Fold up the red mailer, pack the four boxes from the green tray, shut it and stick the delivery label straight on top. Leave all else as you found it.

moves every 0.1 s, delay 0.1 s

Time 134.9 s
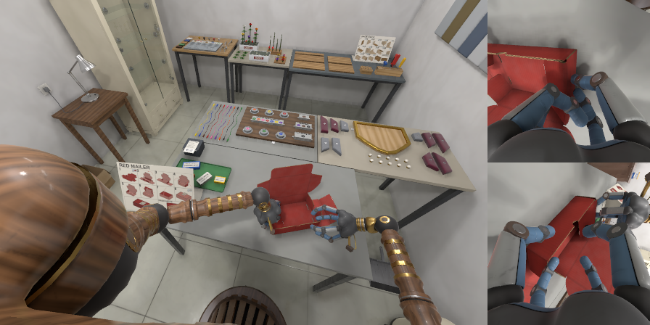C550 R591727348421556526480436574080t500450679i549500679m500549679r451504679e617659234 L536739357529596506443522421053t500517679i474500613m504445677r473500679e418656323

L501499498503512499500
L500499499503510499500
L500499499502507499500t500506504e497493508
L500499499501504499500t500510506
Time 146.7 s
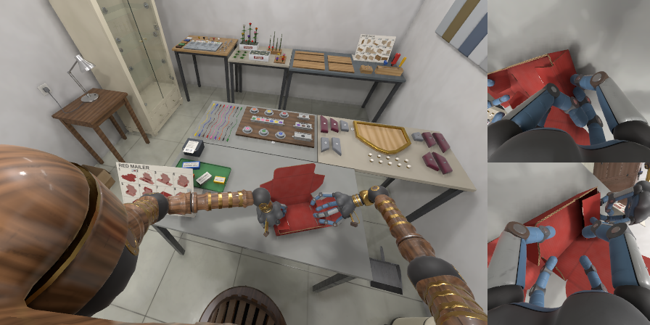C550 R596728363421561499461451578077t500451679i548500679m500548679r450500679e623640273 L539738354532595503423528443050t500518679i474500613m504448677r474502678e417650329

R499499485500508500500 L498500502500508500500r493494502
R499498481501509500500 L498500502500509500500r493493501
R499498484501508500500 L499499501500508499500r496494500
R499499489500506500500 L499500501500506500500r501497499
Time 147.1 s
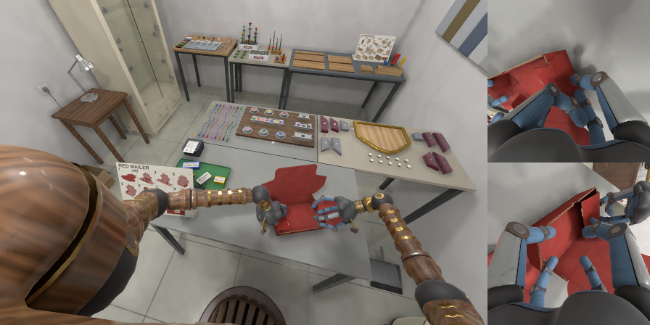C550 R596728357422562509470451582077t500452679i548500679m500548679r451500679e624647257 L539738355533594499417529453051t500518679i474500613m503447677r467497680e416647333

R498500493500503500500 L498501501500504500500r507501498
R498500496500501501500
hold
R499499499500500500500t500498500 Lr501503500
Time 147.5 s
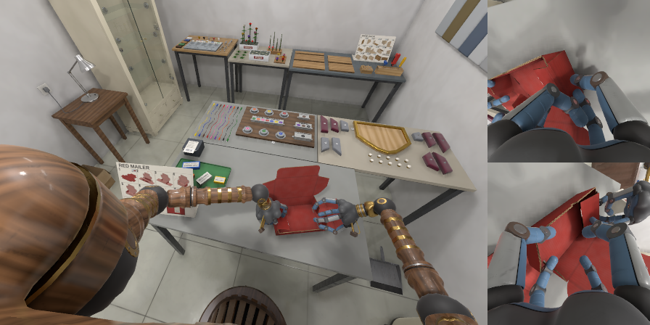C550 R596728355422561511473451583076t500453679i548500679m500548679r451500679e624649253 L539738356533594498415529456051t500518679i474500613m504447677r473498678e416647334

hold
Rt500498500
hold
R499499499t500498501 L499499499
hold
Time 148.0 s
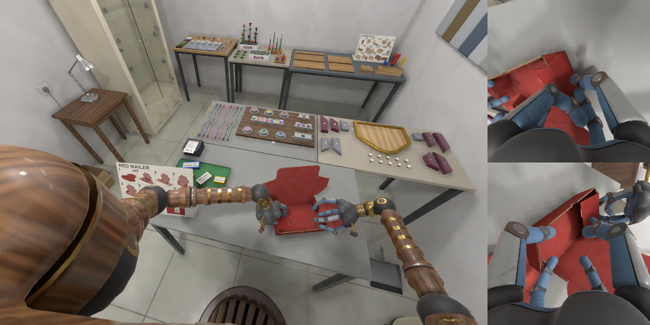C550 R596728355422561511473451583077t500452678i548500679m500548679r451500679e624649253 L539738356533594498415529456051t500518679i474500613m503447677r473500679e416647334

R500500498t500498501
L500500499
hold
Rt500497500
hold
Rt500495500i501500500m500501500r499500500
R499497499t500489501i507500500m500507500r494500500 L501500498500497501500
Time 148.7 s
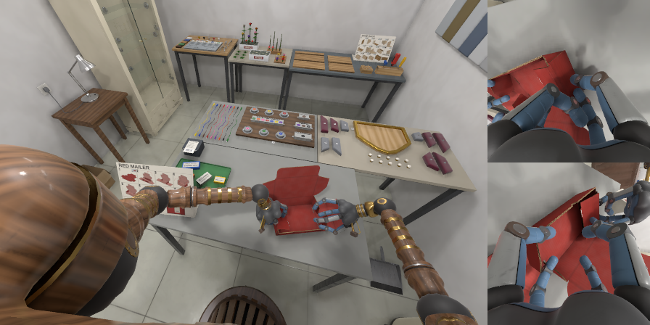C550 R596728355422561511473451583077t500452678i549500679m500548679r451500679e624649253 L539738356533594498415529456051t500518679i474500613m503447677r473500679e417647334

R499494500t500481501i512500500m500512500r488500500 L503500498500493501500
R499493501t500476500i516500500m500516500r484500500 L504500498500490500500
R500492501t500472498i518500500m500518500r482500500 L504500498500489500500
R500487503t500474498i516500500m500516500r485500500 L503500498500492500500
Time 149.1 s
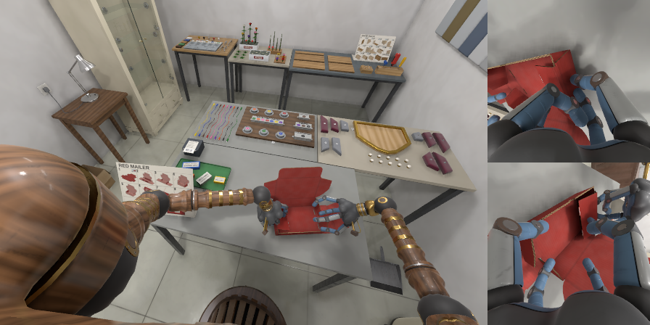C550 R596725356422561511473451583115t500430678i565500679m500564679r436499679e624649252 L541738355533594502422528444050t500518679i474500613m504448677r473500679e418650330

R501480506t500480498i510500500r488501500
R502479508t500486499r489504500 Lt500499500
R502483508t500502501r496501500 Lt500498499
R501489505t500512502 Lt500497499
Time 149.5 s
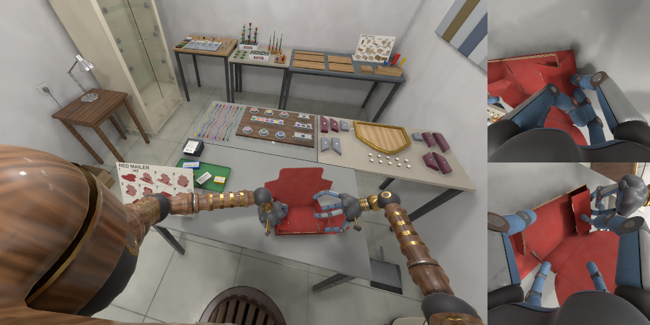C550 R597717360422562511473451583144t500411677i574500679m500574679r424500679e626647254 L541738355533594503423529442050t500518679i474500613m504448677r473500679e418651329

R501493502t500513502r501500500
Rt500509501 Lt500497499
R499498500r501500500
Rr501500500
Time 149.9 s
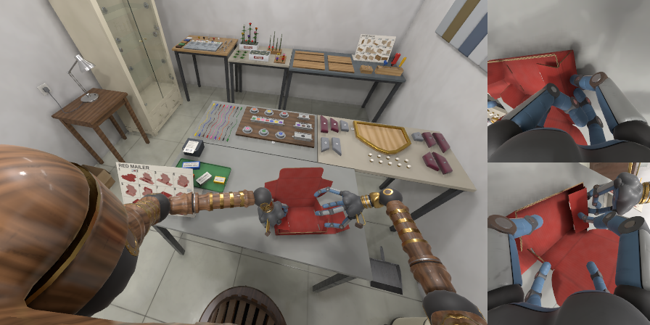C550 R597716360422561511473451583131t500424679i574500679m500575679r424500679e627646254 L541738355533594503423528443050t500516679i474500613m504447677r473500679e418651329

hold
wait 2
R499499498
R499499497 L499500498
R498499496500501500500 L499500497 B502498502
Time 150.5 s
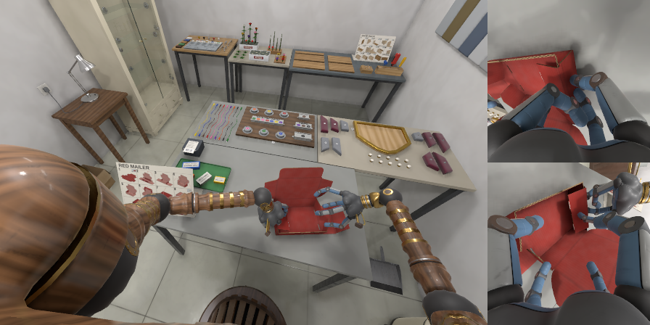C550 R597716360422561511473451583130t500425679i574500679m500575679r425500679e627646254 L541738355533594503423529443050t500516679i474500613m504447677r473500679e418651329

R498499495 L498500496500501500500 B504497503
R498500494 L498500496 B505497503
R498500493500501500500e501501495 L498500495t500502500 B505496504
R496499492e501502492 L497500494500501500500t500503500 B506495505
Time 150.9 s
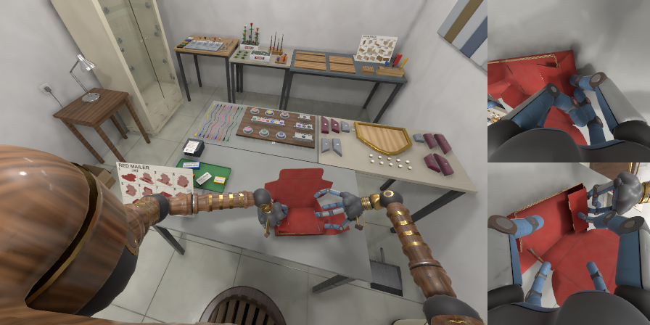C550 R597716358422561512474451583130t500425679i574500679m500575679r425500679e627648250 L540738353533594503423529443050t500516679i474500613m504447677r473500679e417651329

R496499490500501500500 L496500493t500504501 B507494506
R496500488500501500500 L495500492500501501500t500501501 B508493507
R496499488500501500500 L495500491500502501500t500499500 B509492507
R500499503500500500500 L501499502500500499500 B497503497
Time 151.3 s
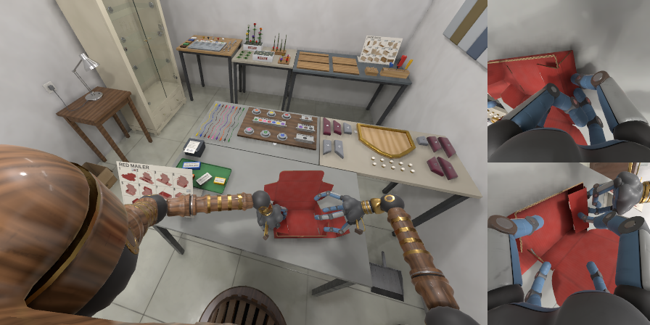C550 R596716354422562514476451584130t500425679i574500679m500575679r425500679e626650245 L539738350533595503421529445052t500519679i474500613m503447677r473500679e416651328

R502500508500499500500
L497499500500499500500t500498499r500499500
hold
Lt500499500
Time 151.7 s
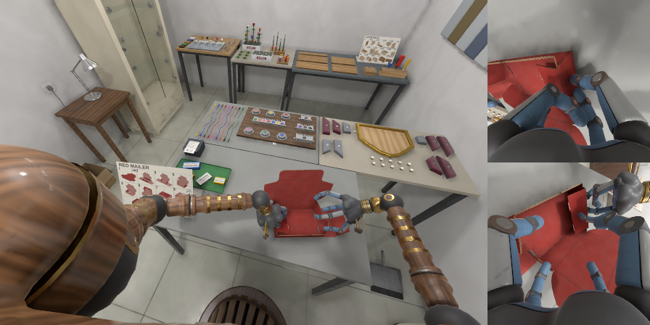C550 R597715356422562513475451583130t500425679i574500679m500575679r425500679e627649248 L540738352533594503422529444050t500517679i474500613m503447677r473500679e418651329

hold
hold
hold
L498499499t500501500
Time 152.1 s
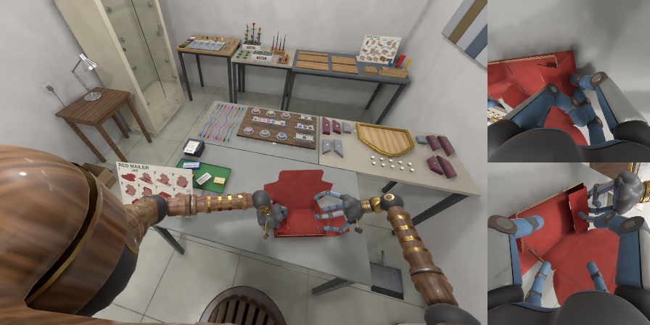C550 R596716356422561513475451583130t500425679i574500679m500575679r425500679e625649247 L539738352533594503422529444050t500517679i474500613m503447677r473500679e416651328

hold
hold
Lt500499500
Lt500499500
hold
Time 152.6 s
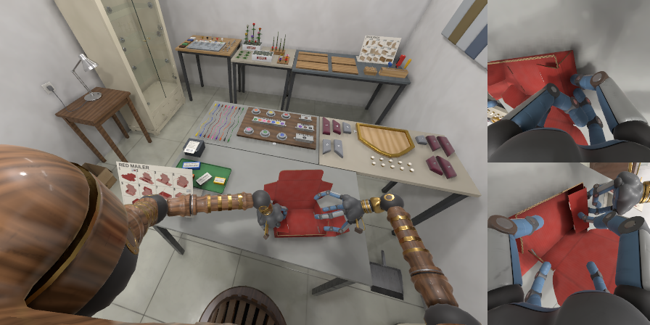C550 R596716356422561513475451583130t500425679i574500679m500575679r425500679e626649247 L540738352533594503422529444050t500518679i474500613m503447677r473500679e416651328

hold
L499499499t500499499
R499499498 L498499498 B501499501
R498499496 L498500497 B503498502
R498499494500501500500 L498500496500501500500 B504497503
R498500493 L498500495 B505496504
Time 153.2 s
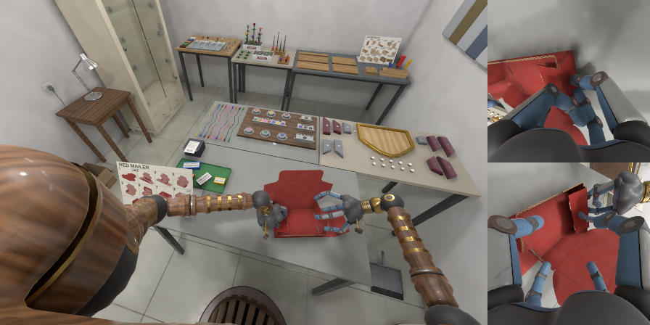C550 R596716355422561513475451584130t500425679i574500679m500575679r425500679e626650246 L539738351533594503422529444050t500517678i474500613m503447677r473500679e416651328

R497500491500501500500 L497500493500501500500t500500501 B506495506
R497499490500501500500 L497500492500501500500t500501501 B507494507
R496499489500501500500 L496500492500502500500 B508493507
R496499487500502500500 L496500491 B510492508
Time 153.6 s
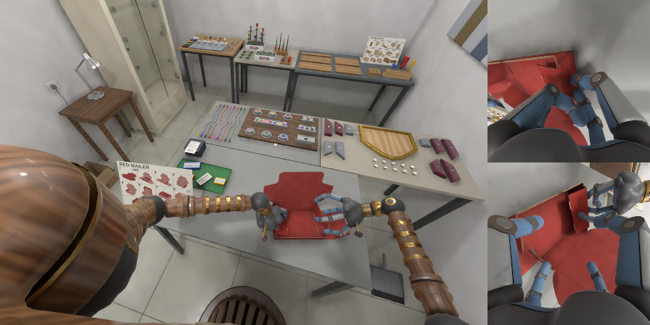C550 R595716352423562515477451584130t500425679i574500679m500575679r425500679e624652242 L539738349533594503421529446050t500517679i474500613m503447677r473500679e415651327

R495499486500502500500 L496500490500502500500 B510492509
R495499486500501500500 L496499490t500499499 B511491510
R494499485500501500500 L495499490500502500500 B511491510
R495499485500502500500e494506485 L494500489500503501500t500498499r500500501 B512490511
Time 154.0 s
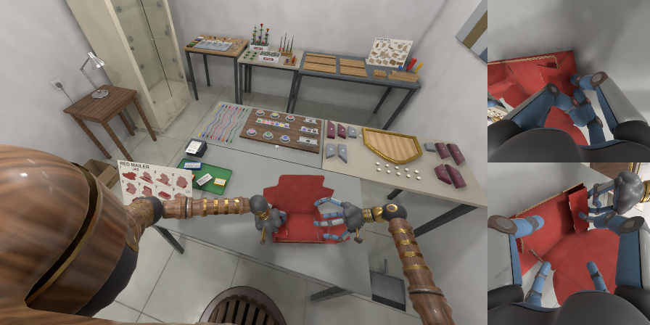C550 R593716346423562517479451585130t500425679i574500679m500575679r425500679e620657234 L537738344534594502420530448051t500518679i474500613m503447677r473500679e412651327

R494500484500502500500e493506484 L494500489t500498499 B512490511
R494499484500502500500e491506485 L494500489499502500500 B513490511
R494499484500502501500 L494500489499503500500t500499500 B513490511
R493500484499502500500 L494500490t500501500r500500499 B512490511
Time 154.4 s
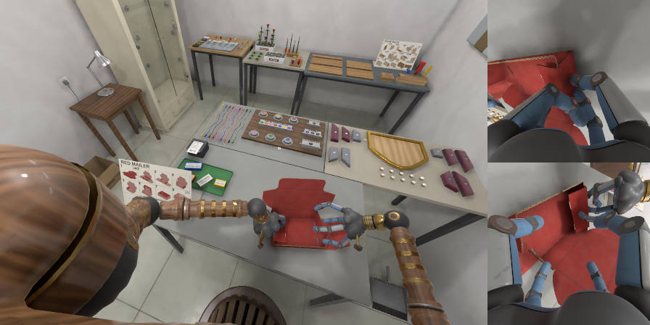C550 R591716339424562520483450585130t500425679i574500679m500575679r425500679e615660225 L534738340533594500418529451050t500517678i474500613m503447677r472500680e410650327

R493500484499502500500 L494500489500502500500 B512490511
R494499484 L494500489500502500500t500501501 B512490511
R494499486500501500500 L494500490500502500500 B511491511
R494499487500502500500 L494500491500502500500 B511491510
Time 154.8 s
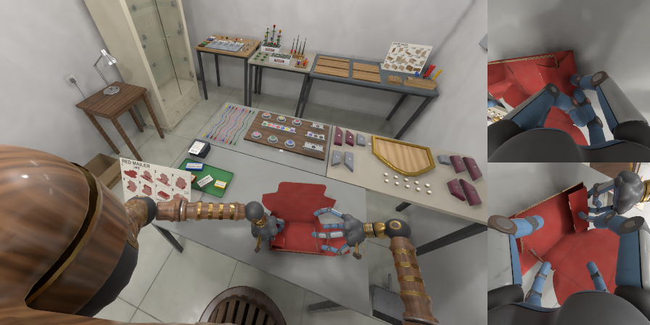C550 R589716333424562522485451586130t500425679i574500679m500575679r425500679e609663218 L532738335534594499416529454051t500518679i474500613m504447677r473500679e407649326

R494499487 L494499491t500499499 B510492509
R494499488500501500500 L495500492500501501500 B509492508
R495500489500501500500 L495500493500502501500 B508493507
R496499490e499500492 L495499493 B507494507
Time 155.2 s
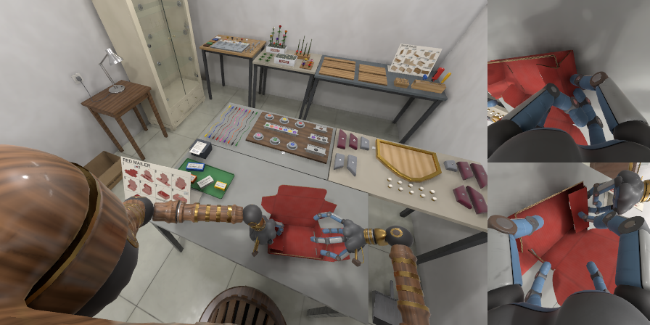C550 R586716328425562525488451586130t500425679i574500679m500575679r425500679e604665212 L530738332533594499415529456050t500517679i474500613m504448677r473500679e405649325

R496499492 L497500494499501500500 B506495506
R496499494500501500500 L497500495 B505496504
R497499495 L497500497500501500500 B504497503
R498499496 L498500498t500500501 B503498502
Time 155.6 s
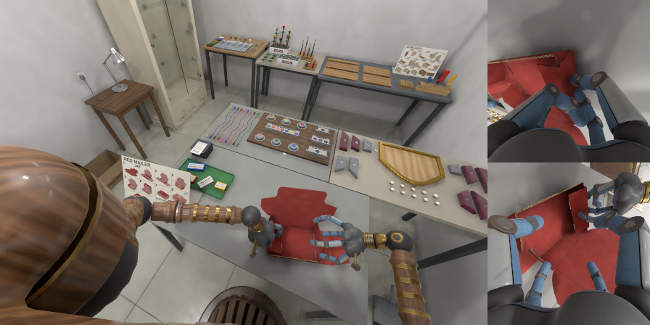C550 R585716325426562526489450586130t500425679i574500679m500575679r425500679e602665208 L529738330533594498414529457050t500517679i474500613m503448677r473500679e404648326

hold
L499500499
hold
Lt500500499
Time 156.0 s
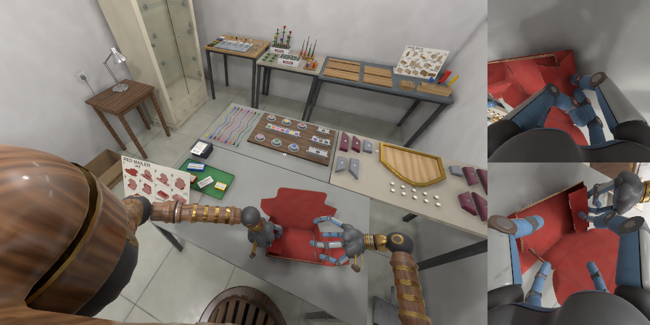C550 R585716324425562526489451586130t500425679i574500679m500575679r425500679e602665208 L529738329533594498414529458050t500517680i474500613m504448677r473500679e404648326

R499500499 Lt500500498
R499500499
hold
R499499499 Lt500500501
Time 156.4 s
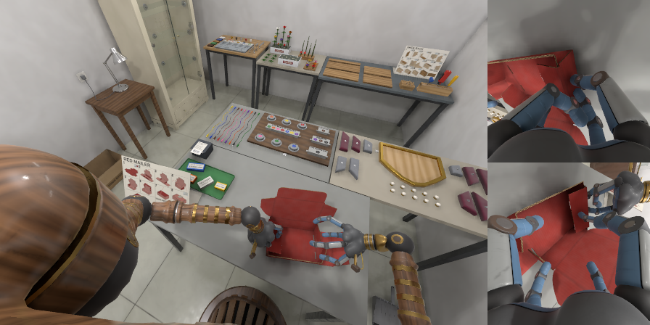C550 R585716324425562526489451586130t500425679i574500679m500575679r425500679e602665208 L529738330533594498414529458050t500518679i474500613m503447677r473500679e404648326

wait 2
R507501501502494499500t500501500i499500500m500499500r501500500e505500515
R516503504504487499500t500502500i497500500m500497500r503500500e517495526
R519505505505484499500i498500500m500498500r502500500
R520508505505485499500t500503500i495500500m500495500r505500500
